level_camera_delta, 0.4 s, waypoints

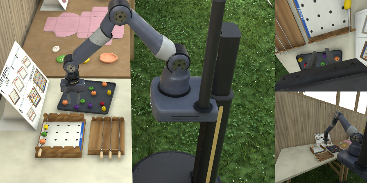R -284 1259 1589, -1 100 2, -100 -1 -4, 31. Base. Camera 1376, 1 60 80, 100 -2 0

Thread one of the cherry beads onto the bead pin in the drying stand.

R577513568554499501500 B500500500
